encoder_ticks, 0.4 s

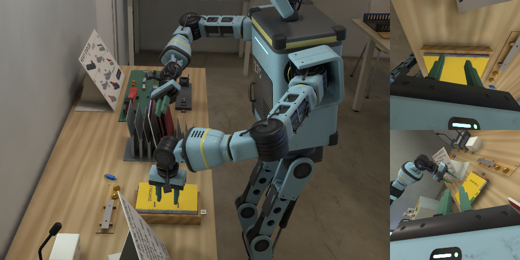R joints 91 36 -106 105 -44 2 -15, 466 33 1054, 28 91 -32, 65 -42 -64, 18. L joints 84 55 -95 83 -87 70 -84, 478 360 906, -3 -15 -99, 94 -35 3, 45. Torso joints 518. Base. Camera 633 1624 1916, -16 -85 -51, -99 16 4
3080,2454,843,3240,1546,2069,1878,18,2999,2672,966,2989,1053,2847,1092,45,518,0,0,2048

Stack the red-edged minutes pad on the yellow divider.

3078,2576,948,3180,1523,2397,1738,18,2999,2672,966,2989,1053,2847,1092,45,518,0,0,2048
